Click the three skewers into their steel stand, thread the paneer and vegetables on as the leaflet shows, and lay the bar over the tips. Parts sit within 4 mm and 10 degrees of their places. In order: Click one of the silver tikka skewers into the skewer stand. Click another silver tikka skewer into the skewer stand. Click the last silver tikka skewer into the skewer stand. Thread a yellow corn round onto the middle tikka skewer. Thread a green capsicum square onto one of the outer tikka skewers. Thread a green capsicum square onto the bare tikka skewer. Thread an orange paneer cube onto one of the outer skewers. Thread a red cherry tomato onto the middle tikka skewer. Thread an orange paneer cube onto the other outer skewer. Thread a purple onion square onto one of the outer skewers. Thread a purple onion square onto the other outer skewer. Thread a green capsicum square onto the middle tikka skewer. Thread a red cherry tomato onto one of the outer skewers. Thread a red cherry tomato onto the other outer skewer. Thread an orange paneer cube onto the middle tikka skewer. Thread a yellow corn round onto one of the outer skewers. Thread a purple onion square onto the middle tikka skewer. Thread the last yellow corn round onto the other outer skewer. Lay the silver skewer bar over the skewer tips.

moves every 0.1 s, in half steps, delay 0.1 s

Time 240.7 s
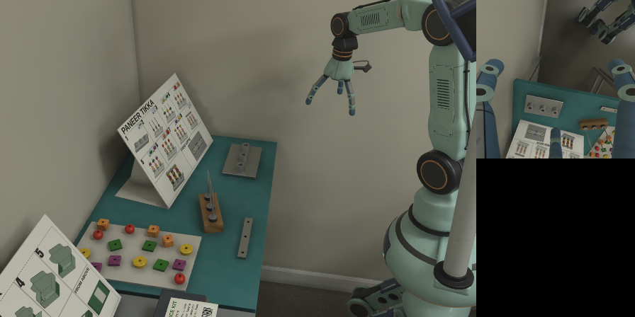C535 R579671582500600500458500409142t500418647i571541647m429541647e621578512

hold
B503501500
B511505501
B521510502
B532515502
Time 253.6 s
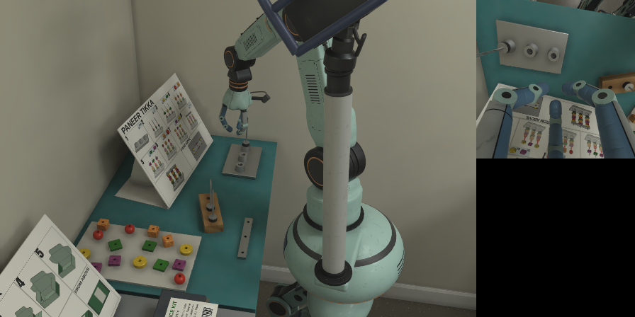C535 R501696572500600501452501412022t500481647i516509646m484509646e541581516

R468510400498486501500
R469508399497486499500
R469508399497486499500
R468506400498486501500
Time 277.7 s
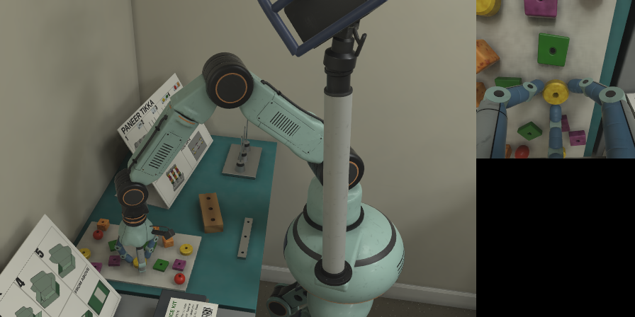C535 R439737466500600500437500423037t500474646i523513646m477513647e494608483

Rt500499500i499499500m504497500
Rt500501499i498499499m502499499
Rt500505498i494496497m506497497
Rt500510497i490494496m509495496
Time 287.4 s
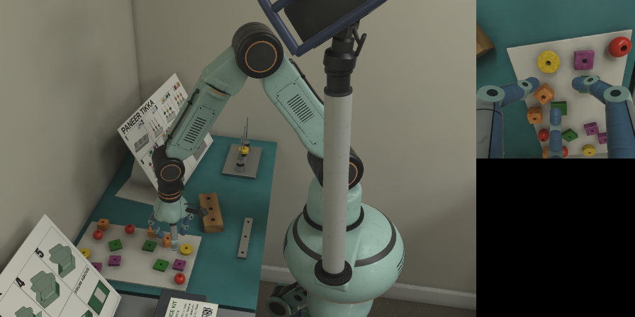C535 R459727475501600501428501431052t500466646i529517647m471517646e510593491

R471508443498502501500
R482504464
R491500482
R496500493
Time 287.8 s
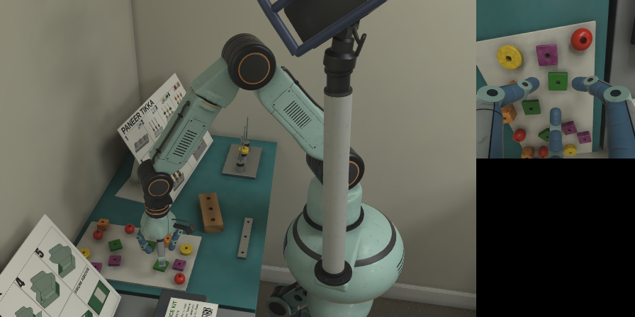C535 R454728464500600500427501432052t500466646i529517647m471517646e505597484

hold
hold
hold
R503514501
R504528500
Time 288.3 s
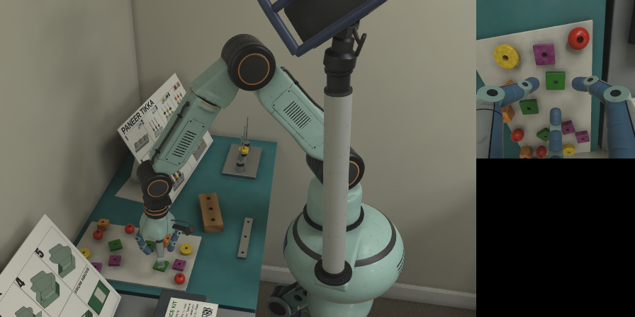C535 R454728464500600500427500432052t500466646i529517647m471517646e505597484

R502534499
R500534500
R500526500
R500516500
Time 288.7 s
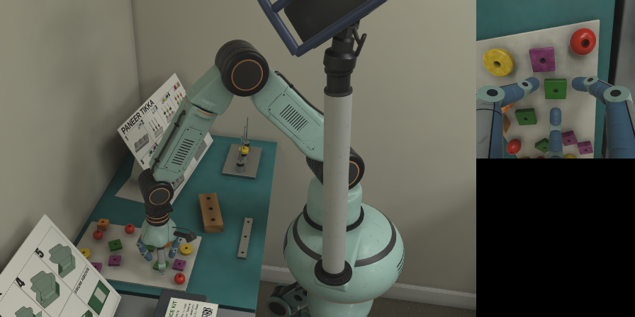C535 R454735464500600500427500432052t500466646i529517647m471517646e501601483

hold
hold
Rt500505500i495497500m504498500
hold
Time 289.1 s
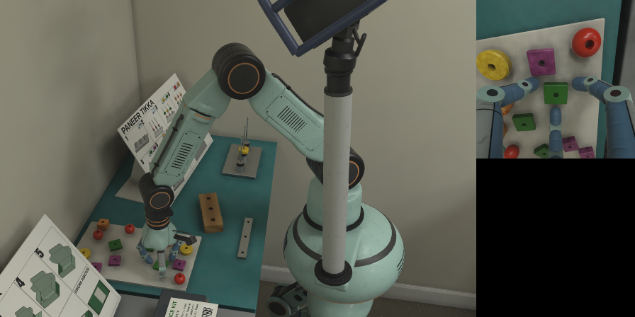C535 R454737464500600500427500432052t500466646i529517647m471517646e500602483

Rm504498500
Rt500505500i495497500m504498500
Ri495497500m504498500
Rt500499500i499500500m504498500
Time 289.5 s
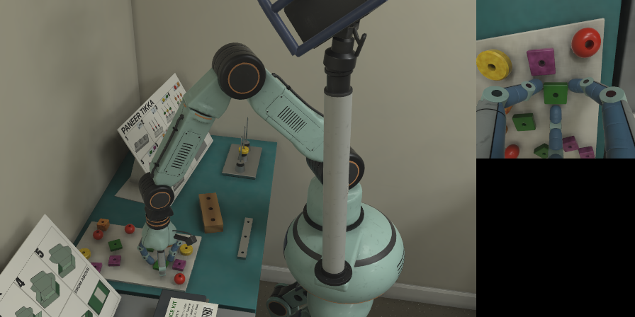C535 R454737464500600500427500432041t500472646i524514647m475515646e500602483

Rt500499500m504498500
Rt500502500i497498499m500499500
Rt500506498i492495497m504497498
Rt500508497i490494496m507496497
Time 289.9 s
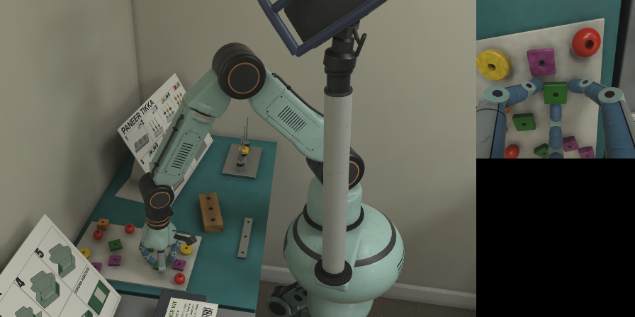C535 R454737464500600500427500432038t500472647i523514647m478513647e500602483

hold
Ri492494497
R500498500t500506498
R500494500
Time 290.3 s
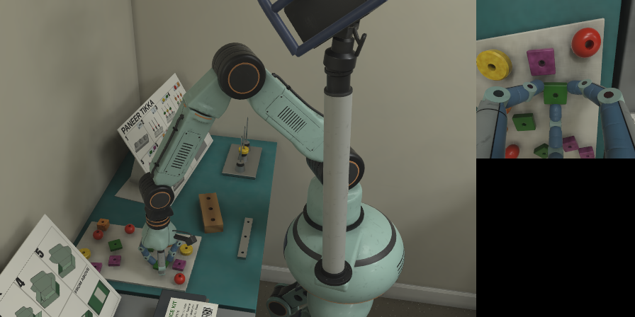C535 R454737464500600500427500432035t500474646i521514647m479512646e500602483

R500488500
R501482502
R508474516
R518464536
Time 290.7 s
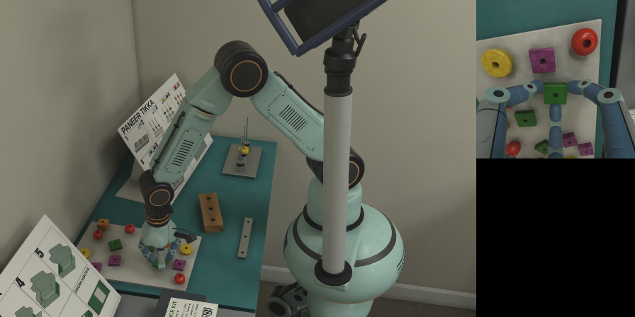C535 R454734464500600500427500432035t500474646i521514647m479512646e501600483

R529456562500498500500
R537452581500496500500
R542454589502496499500
R544458593502496499500t500508498i491492496m509496497
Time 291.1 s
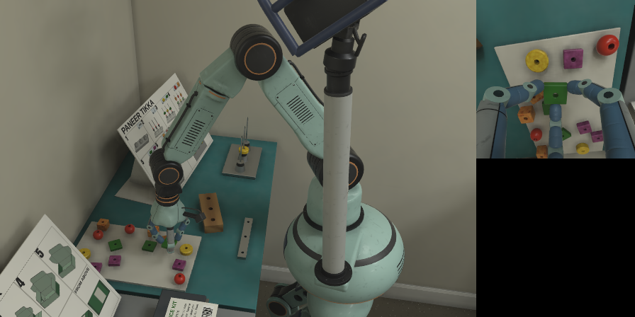C535 R460725476499600499428499431035t500474646i521514647m479512646e511592491

R545462594i490491495m510496496
R546462596502498499500t500509497i489491495
R546464596502496499500
R545466594502496499500i488492495
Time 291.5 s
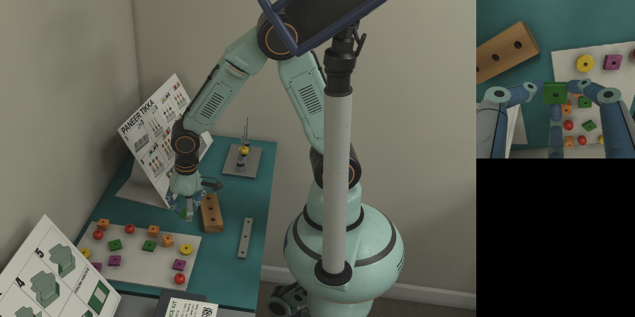C535 R470716497499600499430499429035t500473647i522513647m480512646e524584499

R545466597502496499500
R546466599502496499500
R546468599
R547470598503496498500
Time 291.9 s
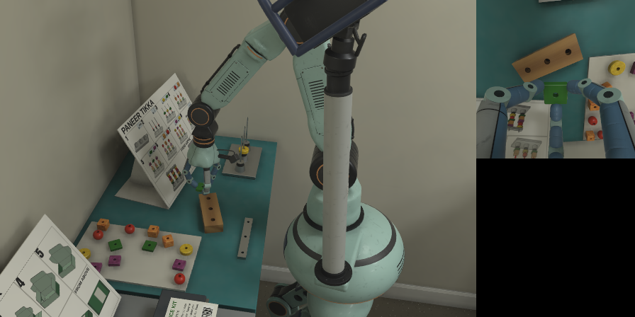C535 R480709518499600499432499427034t500474646i522513647m480512646e536580504

R547472598
R546474599502496499500
R547474601
R547476601503496498500
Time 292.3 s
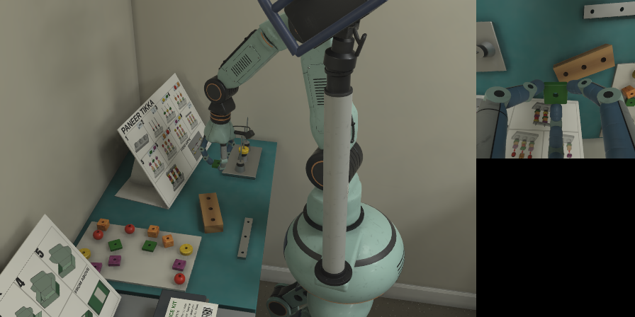C535 R490702539499600499434499425034t500474646i522513647m480512646e543578505

R547480601
R545482602502498499500i488492495m508495497
R542488594502496499500
R539494584
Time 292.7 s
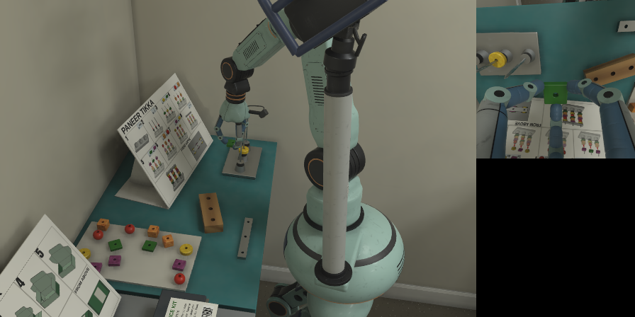C535 R501697561499600499436499423034t500474646i522513647m480512646e544578510

R529502565
R518508540
R507506519502498499500
hold
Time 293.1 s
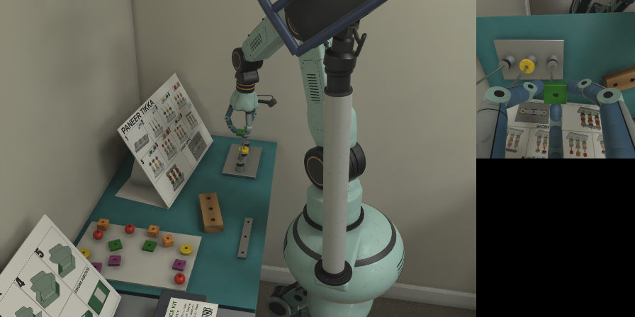C535 R507698575499600499437499422034t500474646i521514647m480512646e542580516

R500500500502500499500
hold
hold
R498504501
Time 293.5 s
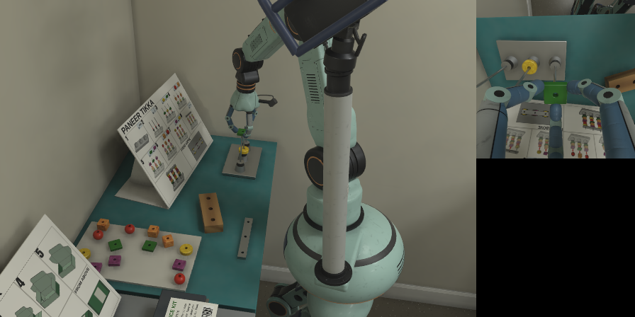C535 R508698576500600500437500422034t500474646i521514647m480512646e542580516

R498510501
R499516503
R501520502500502500500
R500528500
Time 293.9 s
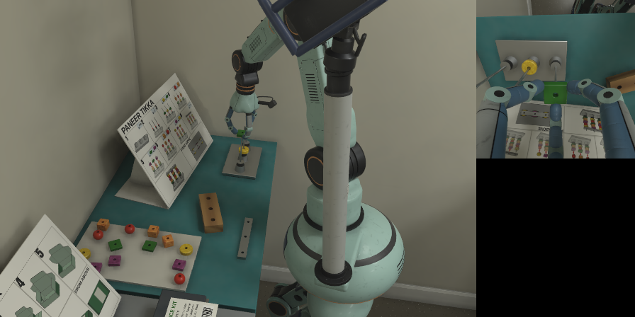C535 R507700576500600500437500422034t500474646i521514647m480512646e541581518

R499536498
R500548500
R500558500
R500564500
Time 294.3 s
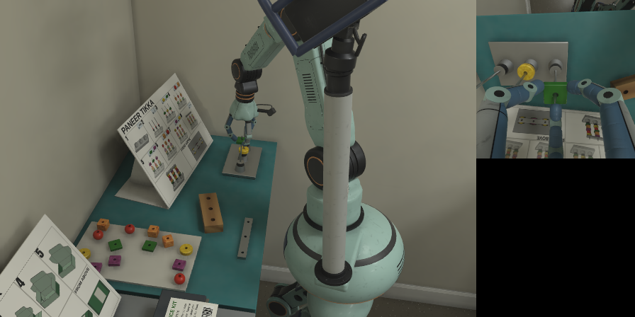C535 R507708576500600500437500423034t500474646i521514647m480512646e538583522

R500562500
R498552501
R498540501
R500526500
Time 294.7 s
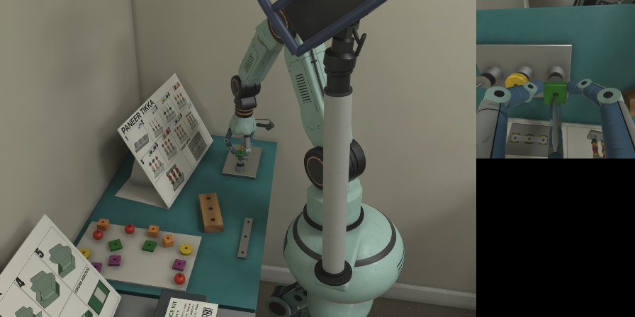C535 R507721576500600500437500423034t500474646i521514647m480512646e533588530

R502514499t500507497i492493496m506497497
R500506500t500502499i497498499m502499499
R500502500t500499500i501501500m499501500
Rt500497500i503502500m497502500
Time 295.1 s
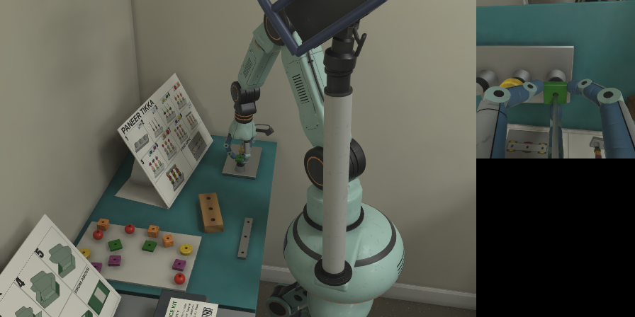C535 R507725576500600500437500423035t500473646i521514647m479512646e531590532

Rt500495500i504502500m496502500
Rt500494500i506502500m494503500
Rt500497500i504501500
Rm497502501
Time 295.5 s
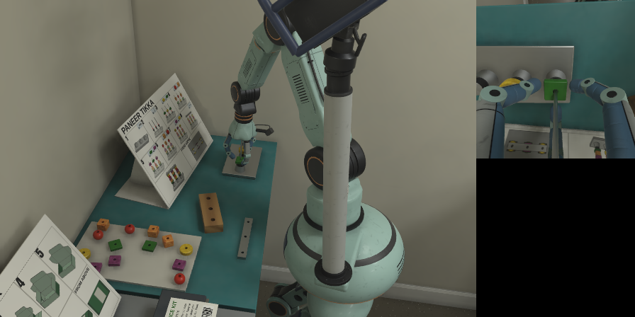C535 R507725576500600500437500423045t500468646i526516647m475514646e531590532

hold
hold
R500488500
R500472500
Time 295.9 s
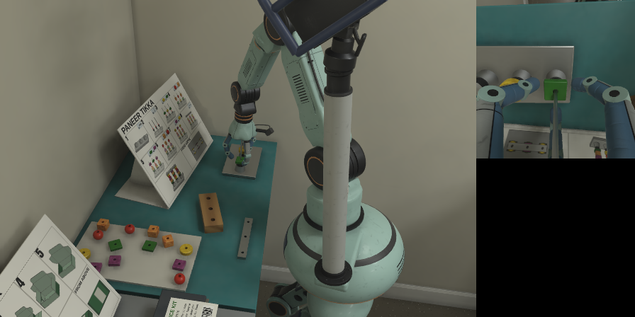C535 R507725576500600500437500423049t500467646i528517647m472516647e531590532

R502448499
R502428499
R499416498
R494414494499498498500
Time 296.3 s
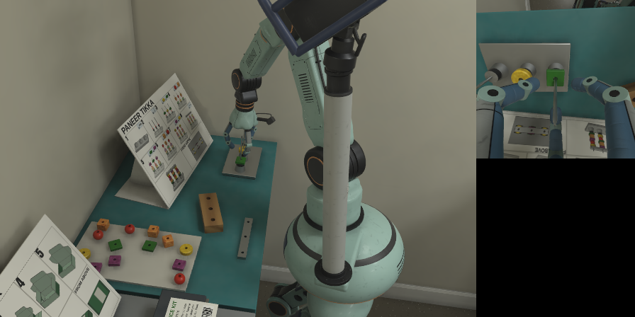C535 R507712576500600500437500423049t500467646i528517647m472516647e536585526

R481430481499496498500
R465452463500492500500t500499500i502500500m498501500
R448478443500488500500
R435498430498488501500
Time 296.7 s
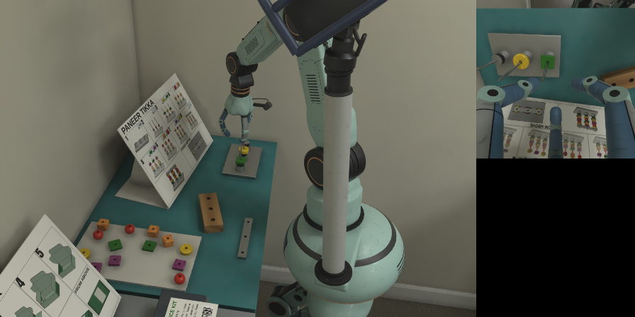C535 R502698570500600501440501420051t500467646i529516647m472517647e541580515

R429512424498488501500
R429522424498486501500
R429528424498486501500
R430532426498486501500
